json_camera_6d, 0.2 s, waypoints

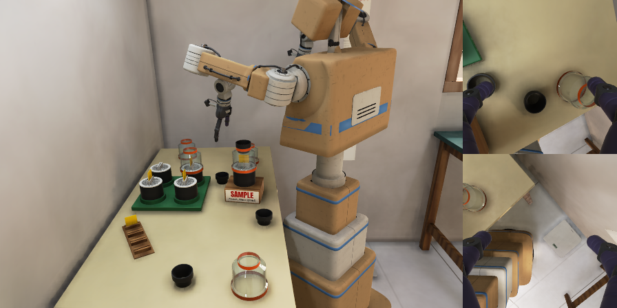R 315 -351 1656, -16 81 56, 73 -29 62, 107, tips 0 -62 146, 0 61 147. L -42 -103 1503, -7 74 67, 36 -60 71, 105, tips 0 61 146, 0 -60 147. Base. Camera 1431, -4 -93 -37
{"right": {"position": [0.315, -0.351, 1.656], "rotation": [-0.666, -0.506, 0.548, 0.730, -0.288, 0.620], "gripper": 0.107, "thumb": [0.000, -0.062, 0.146], "index": [0.000, 0.061, 0.147]}, "left": {"position": [-0.042, -0.103, 1.503], "rotation": [-0.931, -0.289, 0.223, 0.358, -0.603, 0.712], "gripper": 0.105, "thumb": [0.000, 0.061, 0.146], "index": [0.000, -0.060, 0.147]}, "base": [0.000, 0.000, 0.000]}

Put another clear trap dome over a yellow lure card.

{"right": {"position": [0.316, -0.351, 1.656], "rotation": [-0.666, -0.506, 0.548, 0.730, -0.288, 0.620], "gripper": 0.107, "thumb": [0.000, -0.062, 0.146], "index": [0.000, 0.061, 0.147]}, "left": {"position": [-0.004, -0.108, 1.538], "rotation": [-0.813, -0.455, 0.362, 0.576, -0.540, 0.614], "gripper": 0.105, "thumb": [0.000, 0.061, 0.146], "index": [0.000, -0.061, 0.147]}, "base": [0.000, 0.000, 0.000]}
